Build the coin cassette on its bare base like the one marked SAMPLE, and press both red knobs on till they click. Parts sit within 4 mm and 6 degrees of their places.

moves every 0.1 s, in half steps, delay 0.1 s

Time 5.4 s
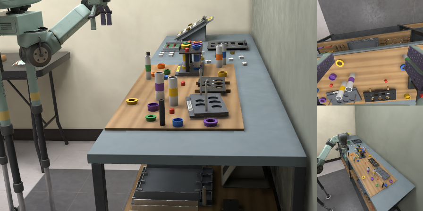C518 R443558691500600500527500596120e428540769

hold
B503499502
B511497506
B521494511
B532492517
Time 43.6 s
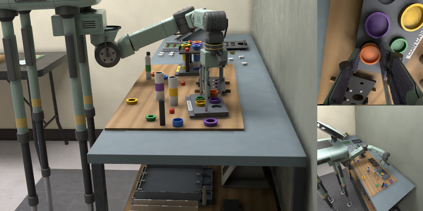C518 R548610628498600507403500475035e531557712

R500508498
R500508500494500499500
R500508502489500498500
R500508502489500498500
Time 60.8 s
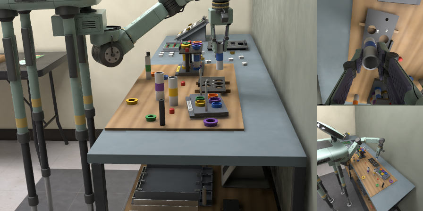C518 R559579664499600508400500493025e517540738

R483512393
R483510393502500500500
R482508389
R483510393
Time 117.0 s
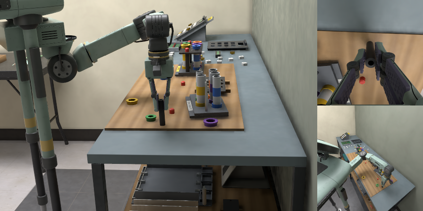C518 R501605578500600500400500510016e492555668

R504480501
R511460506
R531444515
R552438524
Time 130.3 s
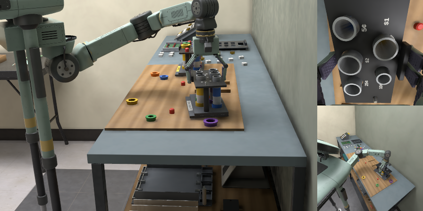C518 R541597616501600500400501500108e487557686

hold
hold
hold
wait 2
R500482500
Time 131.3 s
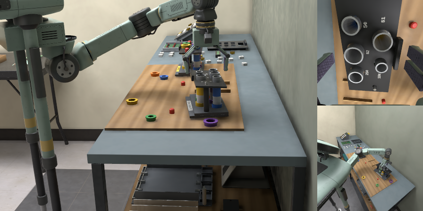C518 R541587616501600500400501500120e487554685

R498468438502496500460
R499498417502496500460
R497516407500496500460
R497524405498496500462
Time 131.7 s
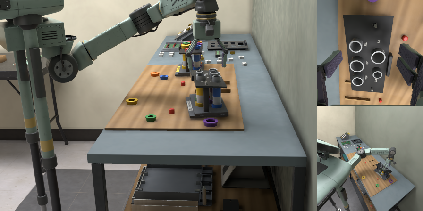C518 R540582602500600501400500498094e488549673

R497528405500494500500
R498540413
R498554423500496500500
R499566441
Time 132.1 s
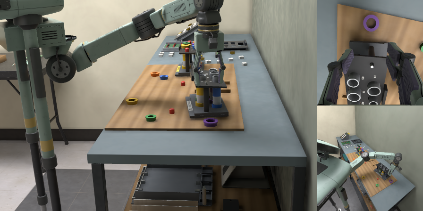C518 R539591581500600501400500494060e492554654

R498570460498498498500
R498564476
R500552486
R501532492
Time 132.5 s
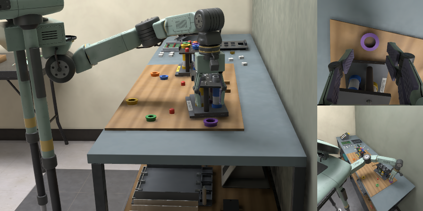C518 R539604575500600500400500493060e494559651

R499518496
R500508498
hold
hold
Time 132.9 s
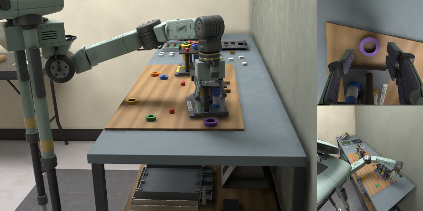C518 R539607574500600500400500493060e495561651

hold
R500514500
R500528500
R500536500
R500534500
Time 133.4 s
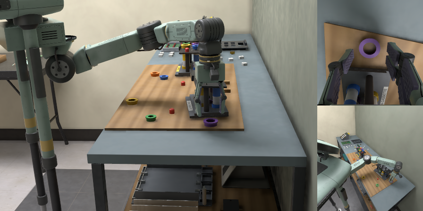C518 R539610574500600500400500493060e495562652

R500526502
R500516500500500500460
R500508500500500500460
R498504498500500500460
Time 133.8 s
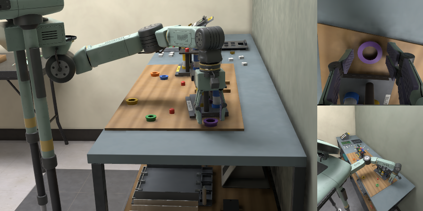C518 R539616574500600500400500493060e496565653

R498502500
hold
R502500500500500500460
R500500500500500500460
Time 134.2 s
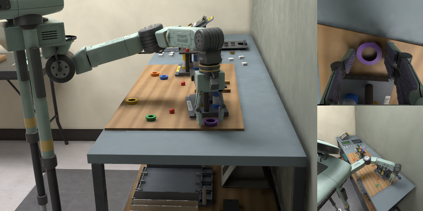C518 R539616574500600500400500493052e496565653

R500500500500500500460
R500500500500500500490
R500500500500500500490
R500500500500500500490
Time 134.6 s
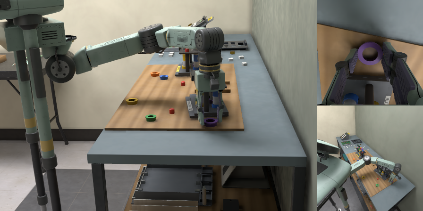C518 R539616574500600500400500493044e496565653

hold
hold
R500482500
R500462502
R501438508500502500500
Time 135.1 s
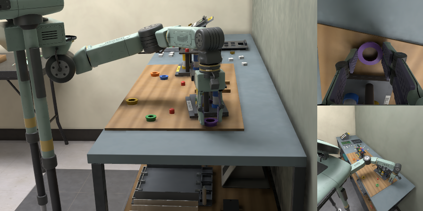C518 R539615574500600500400500493044e496565653

R502424514502504502500
R503412518502506502500
R503406520502508500500
R507410531504512499500
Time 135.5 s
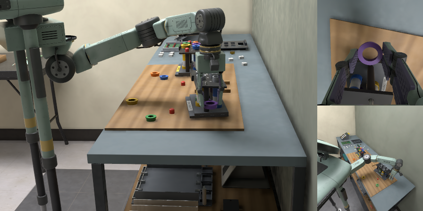C518 R539600576500600501400500495044e494558652

R509422545506516501500
R512444565508522501500
R517462582510528498500
R519478590510532498500
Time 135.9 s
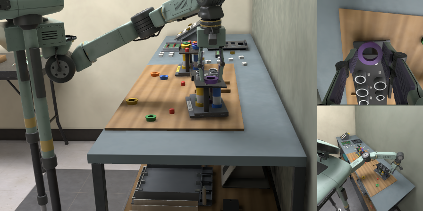C518 R541583586500600504400500508044e491550653

R519482592510532498500
R518484586510530498500
R517484578510528498500
R512490565508522497500
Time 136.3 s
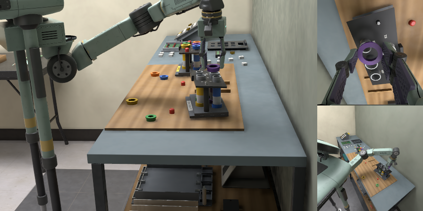C518 R546579605504599511405500530044e489547664

R510498549506516497500
R507504529504510499500
R503508516502506500500
R501506506502502500500
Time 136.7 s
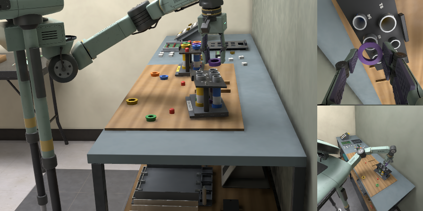C518 R548578616507599514410500543044e487547672

R500502502
hold
hold
R497514492
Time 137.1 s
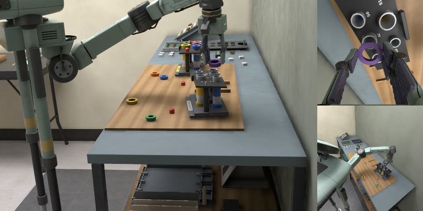C518 R548579617507599515410500543044e487547672

R495526485
R496526488
R499518494
R500512500
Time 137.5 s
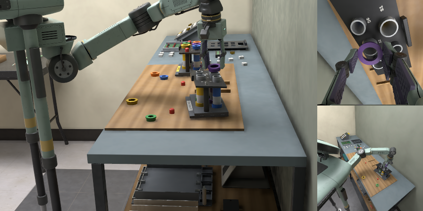C518 R547583615507599515410500543044e488548672

R500508502
R501502504
R503500506498500498500
R503502506496500501500
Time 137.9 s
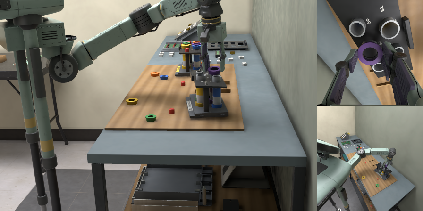C518 R547584615507599515410500543044e488549673

R503506504494500503500
R500508502491500506500
R500508502485500506500
R500510502483500507500
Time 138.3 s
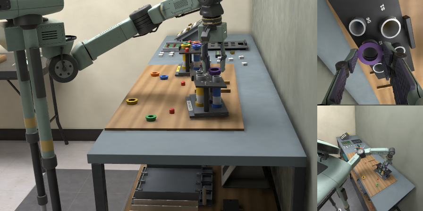C518 R548585616505599510410500543044e488550675

R502510502483500507500
hold
hold
hold
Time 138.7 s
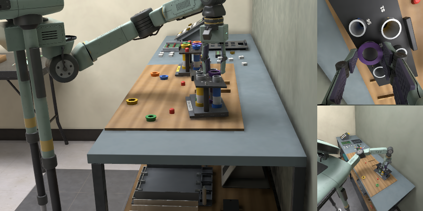C518 R548587616501600500410501543044e489554679

hold
R500500500500500500510
R500500500500500500506
hold
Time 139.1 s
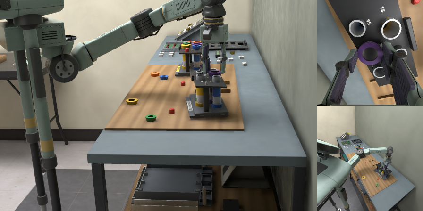C518 R548587616501600500410501543044e489554679

hold
R498496500
R496480501
R490466504500500502509
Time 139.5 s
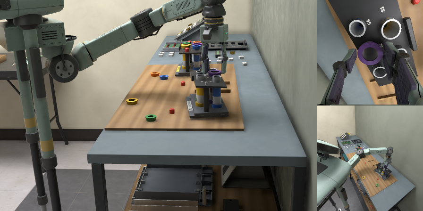C518 R548587616501600500410501543050e489554679

R463470510500498502500
R432486521500496500500
R409500529500494500500
R400508530500492500500
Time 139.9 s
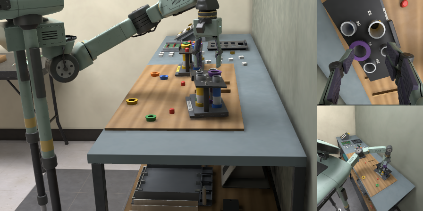C518 R540581618501600500409501542059e486551684

R396514531500492502500
R400516530500494502500
R402524530500494502500
R402534530498494502500
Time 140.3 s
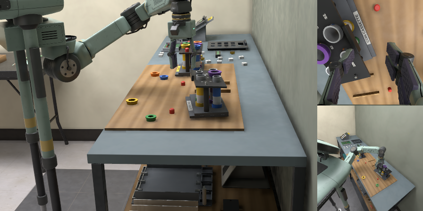C518 R516584625502600500407502537059e475550704

R403540530499494504500
R407544527501492504500
R405548527500492502500
R405548527500494502500
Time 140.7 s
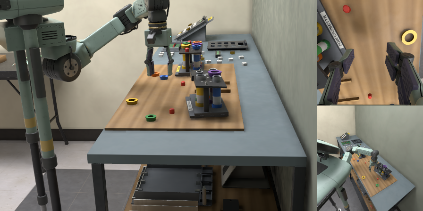C518 R496593632501600500405501532059e466554716

R411546526500494502500
R421542523
R436538518499496504500
R454532514
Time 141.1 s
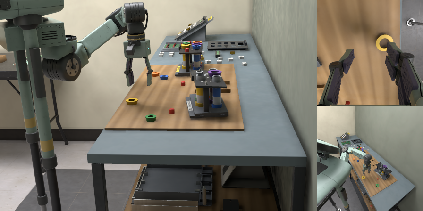C518 R480601637502600501404501529059e459556723

R473526508500498502500
R488516504
R496508501
hold
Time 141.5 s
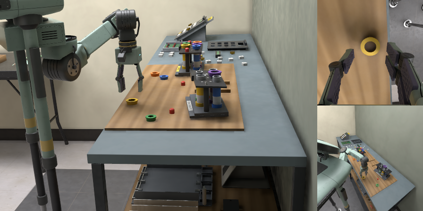C518 R473607639500600500404500527059e456559726

hold
hold
R500514500
R500530500
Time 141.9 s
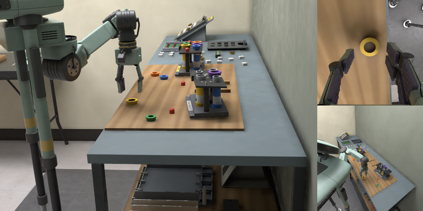C518 R473607639500600500404500527059e456559726

R500536502
R500534500
R500526500
R500514500500500500460
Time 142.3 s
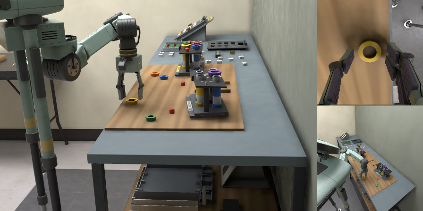C518 R473615639500600500404500527059e457562727

R500508500500500500460
R500504500500500500460
R500502500500500500460
R500500500500500500460
